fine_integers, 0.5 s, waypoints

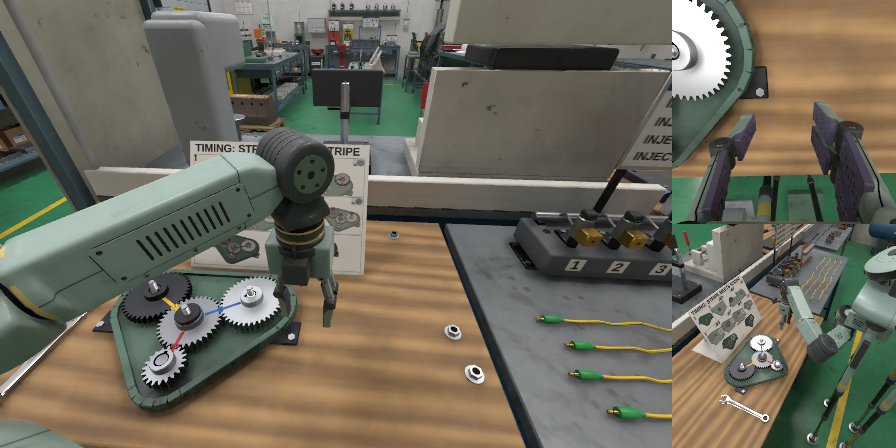R 523 131 112, 0 0 -100, 11 -99 0, 57. Base. Camera 242 19 484, 80 18 -57, 22 -98 0
52336,13128,11247,-31338,-1771,-19,5694,0,0,0

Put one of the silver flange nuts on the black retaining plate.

52359,13155,11226,-31326,-1770,4,5695,1346,-7850,271
